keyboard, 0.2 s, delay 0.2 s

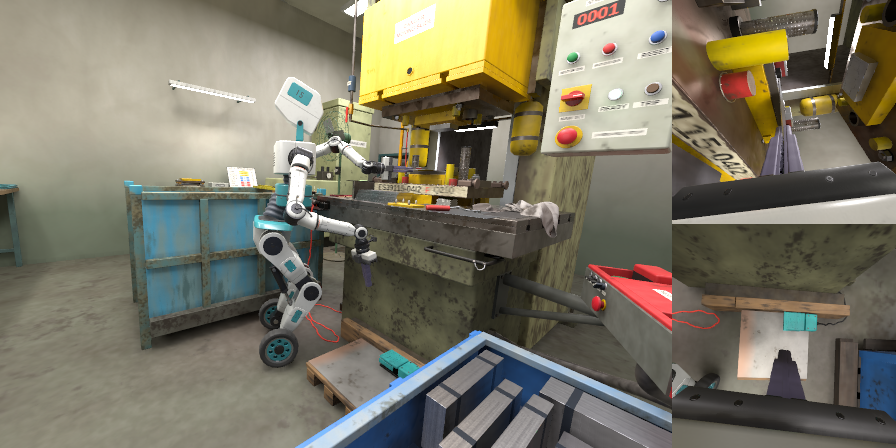R 175 475 1259, 23 97 9, 54 -5 -84, 0. L 432 -77 1664, 99 0 11, 0 -100 0, 2. Base. Camera 890, 1 16 99, 100 -4 0

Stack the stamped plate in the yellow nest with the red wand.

R> r2 L> r1 x2
